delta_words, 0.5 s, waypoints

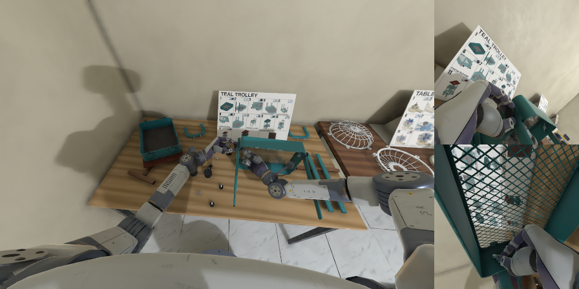R 121 533 425, -79 -44 43, 11 59 80, 0, tips 17 41 124, 17 52 125, 6 45 63, -10 43 56, -22 42 50. L 79 519 437, 99 0 -13, -13 17 -98, 13, tips 14 -31 124, 25 -59 126, 6 -59 125, -10 -42 56, -22 -42 51. Base. Head 5 49. Camera 679, 0 76 65, 100 0 0

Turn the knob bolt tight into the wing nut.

R down 1 away 1 tipaway 0t506533481i507468480m500500499r500500500l500500500 L near 1 tipaway 15 tipright 2 close 13t500488496i498508498m500505498r500501500l501501500 B500500500 E500500
